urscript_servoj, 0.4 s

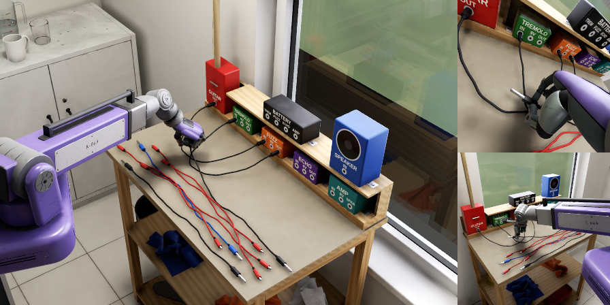R joints -41 80 58 -26 -59 63, 546 363 880, -8 10 -99, 98 -18 -10, 0, tips 18 36 105, 20 57 104, 7 32 70, -7 29 63, -17 31 56. Torso joints 683. Base. Camera 227 -1182 2053, 22 76 -61, 96 -28 0
servoj([-0.7148, 1.3959, 0.058, -0.4452, -1.0270, 1.0910])
rq_move(255)
set_thumb([0.018, 0.036, 0.105])
set_index([0.020, 0.057, 0.104])
set_middle([0.007, 0.032, 0.070])
set_ring([-0.007, 0.029, 0.063])
set_little([-0.017, 0.031, 0.056])
set_torso([0.683])
set_base([0.000, 0.000, 0.0000])

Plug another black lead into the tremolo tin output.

servoj([-0.7145, 1.4125, 0.095, -0.5321, -1.1650, 1.3881])
rq_move(254)
set_thumb([0.019, 0.048, 0.096])
set_index([0.021, 0.045, 0.097])
set_ring([-0.008, 0.029, 0.062])
set_little([-0.016, 0.031, 0.056])
set_base([0.000, 0.000, 0.0001])
